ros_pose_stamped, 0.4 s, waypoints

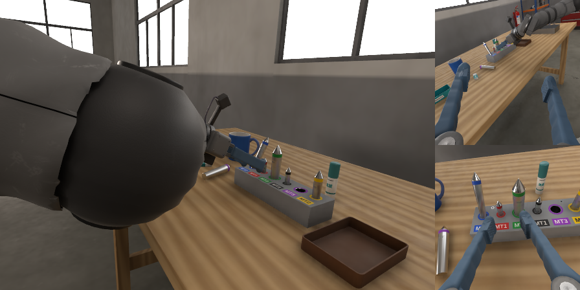R 737 -61 92, 89 -2 -45, 1 -100 5, 42. L 352 331 203, 62 -77 -13, -75 -55 -37, 124. Camera 325 -519 286, 54 80 -25, 83 -55 5
right_pose: {position: {x: 0.7370, y: -0.0613, z: 0.0917}, orientation: {x: 0.851, y: 0.017, z: 0.524, w: 0.021}}
right_gripper: {position: 0.0422}
left_pose: {position: {x: 0.3519, y: 0.3314, z: 0.2027}, orientation: {x: 0.605, y: -0.446, z: 0.638, w: 0.167}}
left_gripper: {position: 0.1240}

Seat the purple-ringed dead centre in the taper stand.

right_pose: {position: {x: 0.7295, y: 0.0937, z: 0.0534}, orientation: {x: 0.935, y: 0.122, z: 0.331, w: -0.043}}
left_pose: {position: {x: 0.3518, y: 0.3316, z: 0.2027}, orientation: {x: 0.605, y: -0.445, z: 0.639, w: 0.167}}
